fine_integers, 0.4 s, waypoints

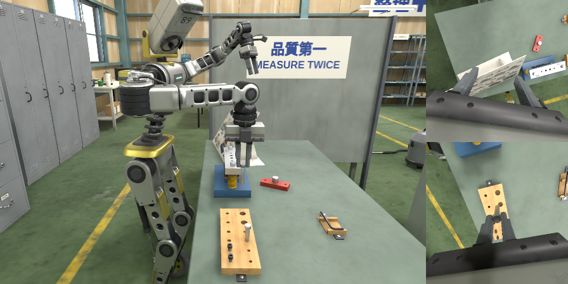R 417 -367 205, 0 0 -100, 99 16 0, 17. L 415 254 439, 28 -9 -96, -29 -96 1, 74. Base. Camera 463 -1130 509, -17 94 -30, 98 18 0
41679,-36685,20530,20332,23945,-6,1662,41506,25392,43872,30244,-4541,4489,7390,0,0,0

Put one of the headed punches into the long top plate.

40081,-27828,23530,20330,23964,-44,40,41439,25458,43877,30323,-4525,4286,7390,1,0,-1
